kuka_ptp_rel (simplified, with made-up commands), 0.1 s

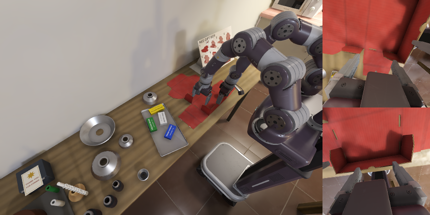R joints -30 34 31 104 -1 12 28, 352 -20 88, 1 0 -100, 4 -100 0, 92. L joints -12 38 27 90 0 25 -75, 446 106 101, -2 0 -100, -100 -5 2, 94. Torso joints 776. Base. Camera 128 723 844, 46 -40 -79, -66 -75 -1

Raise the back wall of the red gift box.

L: PTP_REL {A1 0.72, A2 3.82, A3 -2.12, A4 -4.95, A5 -0.06, A6 3.13, A7 -0.65}
